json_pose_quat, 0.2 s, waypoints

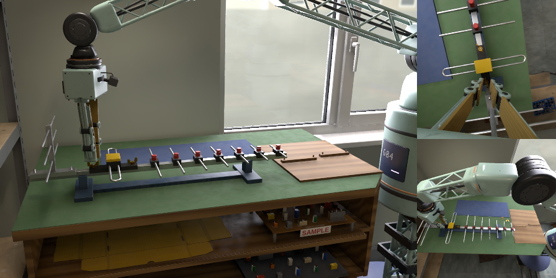R 1097 -57 920, 0 0 -100, 29 96 0, 22. Base. Camera 1041 1078 1293, -23 -93 -29, -97 24 0
{"arm": {"position": [1.097, -0.057, 0.920], "rotation": [0.001, -0.147, -0.989, 0.001], "gripper": 0.022}, "base": [0.000, 0.000, 0.000]}

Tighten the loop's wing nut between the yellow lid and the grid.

{"arm": {"position": [1.097, -0.057, 0.914], "rotation": [0.001, -0.107, -0.994, 0.001]}}
